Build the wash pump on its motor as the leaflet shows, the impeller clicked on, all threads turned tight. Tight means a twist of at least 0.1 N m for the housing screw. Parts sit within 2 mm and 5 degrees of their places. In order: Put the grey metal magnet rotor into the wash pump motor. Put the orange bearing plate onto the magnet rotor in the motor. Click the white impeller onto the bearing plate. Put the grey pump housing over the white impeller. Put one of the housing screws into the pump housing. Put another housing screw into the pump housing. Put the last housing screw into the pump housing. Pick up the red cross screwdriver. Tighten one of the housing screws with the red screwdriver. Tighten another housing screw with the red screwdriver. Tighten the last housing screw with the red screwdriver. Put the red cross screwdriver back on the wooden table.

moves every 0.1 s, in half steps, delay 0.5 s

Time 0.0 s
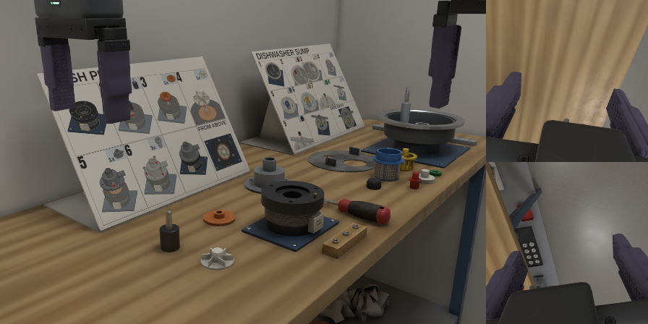C518 R559523358500600500578500437094e544494274 L458529385500600500578500437094e392431375

hold
B501499502
B503496506
B507491511
B511487517
B515483524
B518479530
B521475535
B524471540
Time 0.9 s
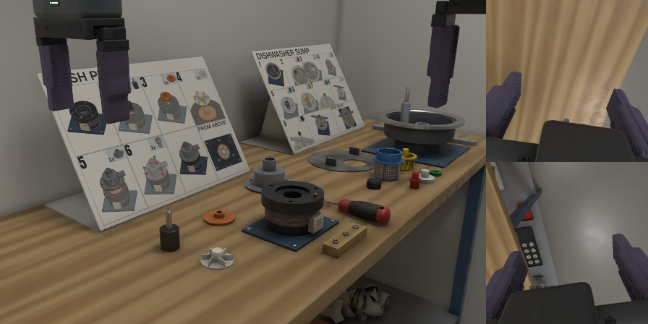C518 R559523360500600500579500439094e546494275 L458529384500600500579500439094e392431374

B528468544
B531465549
B534462554
B536459558
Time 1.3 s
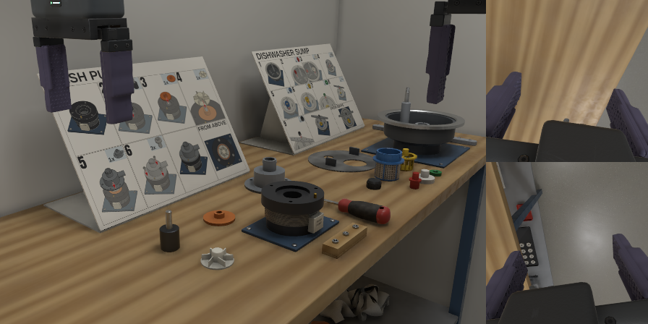C518 R561523366500600500583500445094e553494279 L459529383500600500583500445094e393431369

B538456561
B541454565
B544452568
B545451571
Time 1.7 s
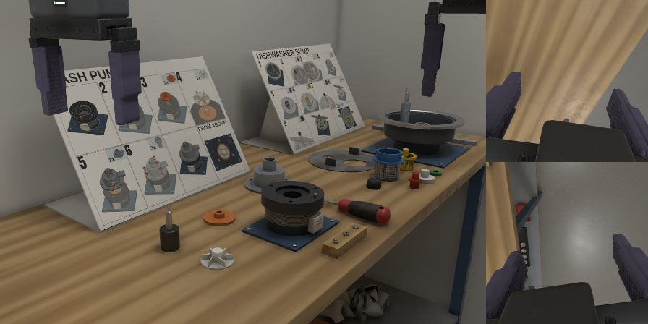C518 R564523379500600500590500457094e567494291 L460529381500600500590500457094e397431358

B546449573
B548448575
B549447576
B549447577
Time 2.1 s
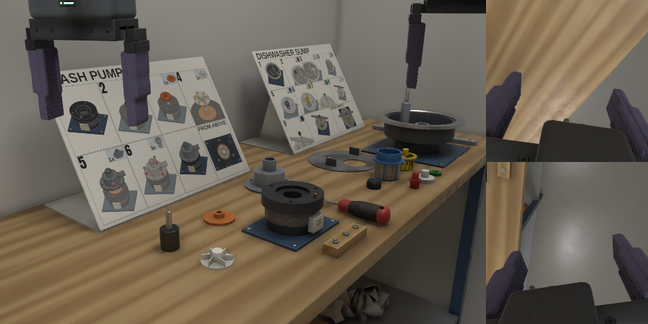C518 R565523396500600500597500475094e584494309 L462529378500600500597500475094e404431344

B549447577
B550446577
B550446577
B548447576
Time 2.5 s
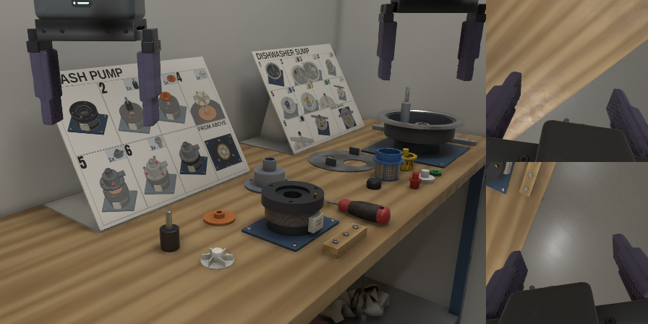C518 R561523418500600500600500501094e602494343 L466529375500600500600500500094e420431326

B547449575
B546450573
B545451570
B543452568
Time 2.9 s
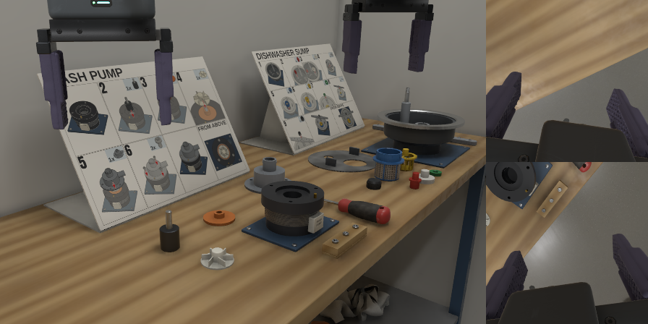C518 R553523435500600500598500521094e608494366 L469529373500600500598500521094e432431317

B541455565
B539457562
B536459557
B533462553
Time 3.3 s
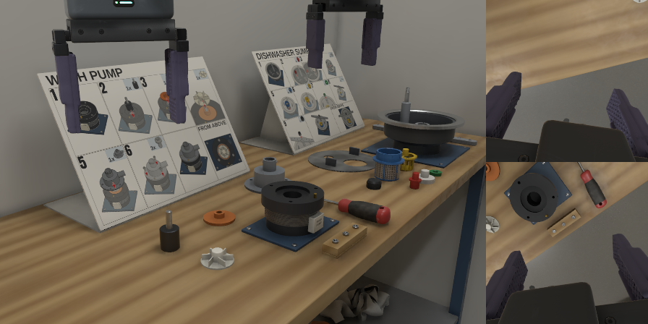C518 R541523451500600500590500543094e610494397 L473529372500600500590500543094e450431309

B530466549
B527469544
B524472539
B521475534
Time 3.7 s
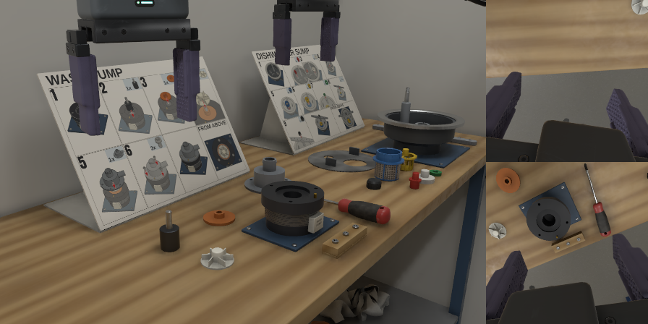C518 R527523463500600500580500560094e606494424 L476529372500600500580500560094e467431306

B517479528
B513484522
B510488517
B507492512
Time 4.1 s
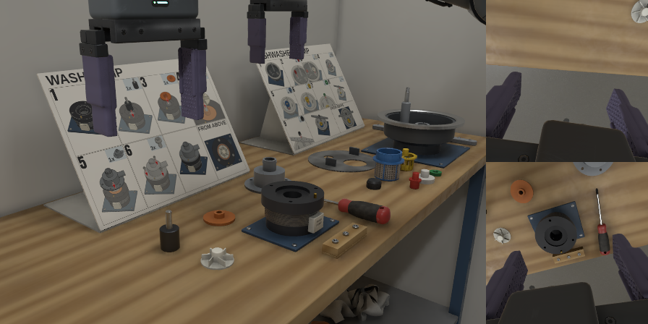C518 R516523470500600500571500571094e599494444 L479529372500600500571500571094e480431305

B503496506
hold
hold
hold
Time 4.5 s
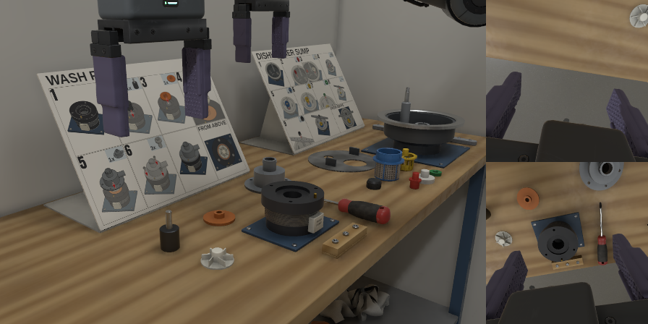C518 R509523473500600500564500576094e593494456 L481529373500600500564500576094e488431306

hold
R498498501
R491494505505496503500
R477488508515490508500
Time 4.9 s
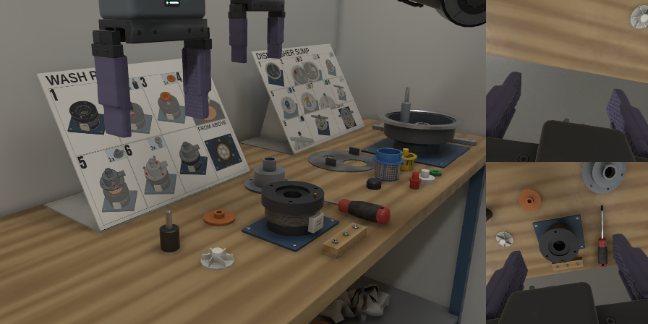C518 R508523473500600500564500577094e593494457 L481529373500600500564500577094e489431306

R462478513522484512500
R449468517530478517500
R436460516535470521500
R426452509540462524500
R416444499545456527500
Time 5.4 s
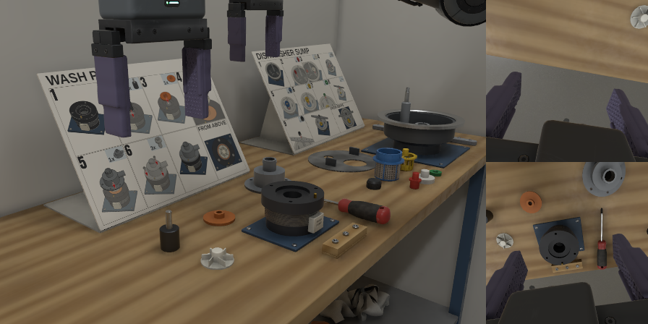C518 R507522474498600503562499579094e592494457 L481529373500600500564500577094e489431306

R411440488549448528500
R409440472551440527500
R410444455551432525500e486458554
R419454440550426521500e486448562
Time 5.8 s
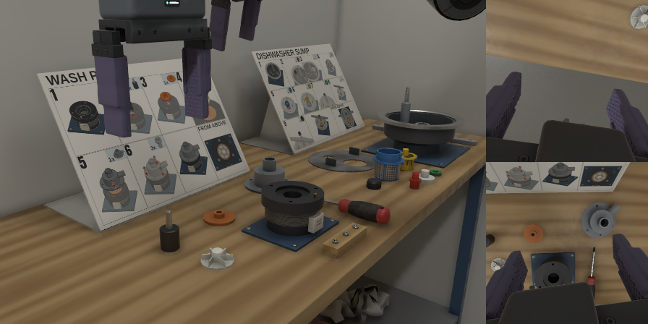C518 R494514477482595525547486587094e590491462 L481529373500600500564500577094e489431306

R433472434550420515500e489442563
R452494433547416505500e491436563
R474516445545418496500e493430562
R498538465542420486500e497424561
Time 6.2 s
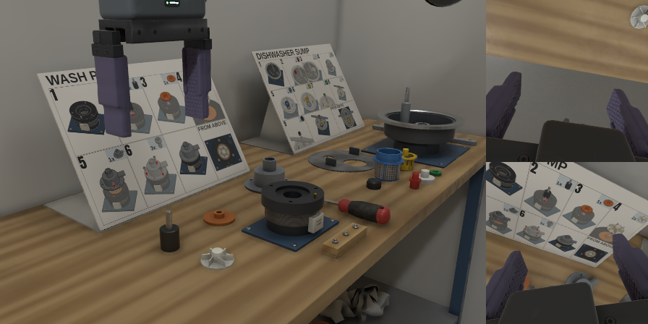C518 R475501473450575543514458589094e587484471 L481529373500600500564500577094e489431306

R524556491537426475500e502420560
R550566521532434466500e506416557
R570570551528444459500e508414552
R588568577524454454500e513412546
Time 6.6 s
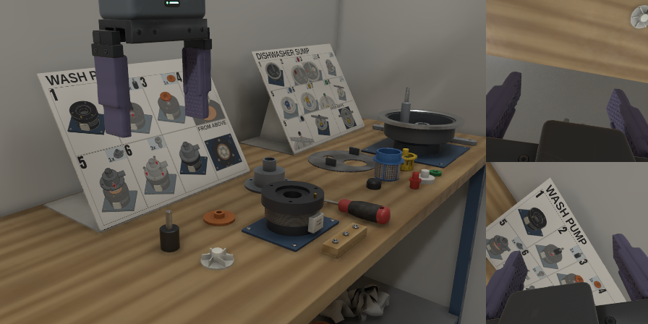C518 R462497459422556528471428563094e584471484 L481529373500600500564500577094e489430306

R603556598519464449500e518414541
R615542611514474448500e521418536
R621528618511484449500e521426529
R621512613507492450500e523430523
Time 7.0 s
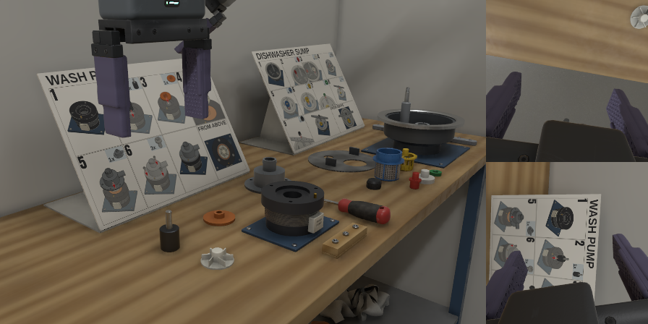C518 R471512461429570502431429511094e584450500 L481529373500600500564500577094e489431306

R617498604504498455500e521436517 Le499496502
R607488592501502460500e523444516
R599482578500506465500e520452511
R582478562498508471500e517460508
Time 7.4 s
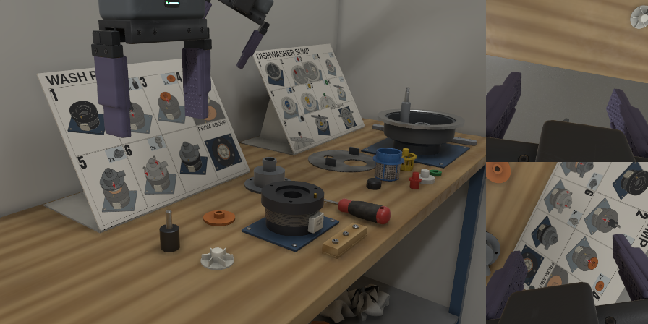C518 R495521484459591499410459488094e589432508 L481529373500600500564500577094e489431306

R565482546498506478500e514472506
R547486533499506484500e509476502
R526490518
R510496507499502496500
